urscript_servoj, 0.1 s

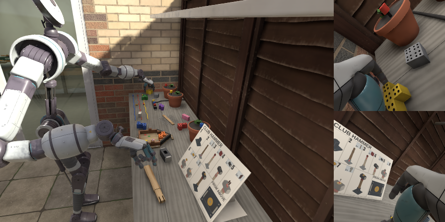R joints -18 46 16 121 -4 -54 58, 518 -599 949, 37 -28 -88, 76 -46 47, 36, tips 22 19 153, 22 96 155, 8 54 93. L joints 50 47 -14 28 63 -40 -49, 702 866 810, 1 25 -97, -100 -2 -2, 47, tips 21 -11 153, 21 -103 155, 9 -54 81. Torso joints 562. Base. Camera 453 -1340 1571, 19 89 -42, 98 -20 2
servoj([-0.3116, 0.8090, 0.2876, 2.1045, -0.0632, -0.9381, 1.0117]) # right
rq_move(179) # right
set_thumb([0.022, 0.019, 0.153]) # right
set_index([0.022, 0.096, 0.155]) # right
set_middle([0.008, 0.054, 0.093]) # right
servoj([0.8645, 0.8288, -0.2476, 0.4877, 1.1014, -0.6937, -0.8617]) # left
rq_move(154) # left
set_thumb([0.021, -0.011, 0.153]) # left
set_index([0.021, -0.103, 0.155]) # left
set_middle([0.009, -0.054, 0.081]) # left
set_torso([0.562])
set_base([0.000, 0.000, 0.0000])

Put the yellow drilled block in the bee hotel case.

servoj([-0.3131, 0.8087, 0.2882, 2.1045, -0.0633, -0.9377, 1.0117]) # right
rq_move(178) # right
servoj([0.8087, 0.8802, -0.2488, 0.6364, 1.0738, -0.7533, -0.7479]) # left
rq_move(186) # left
set_thumb([0.022, -0.024, 0.152]) # left
set_index([0.022, -0.089, 0.154]) # left
set_middle([0.009, -0.054, 0.079]) # left
set_base([0.000, 0.000, 0.0004])
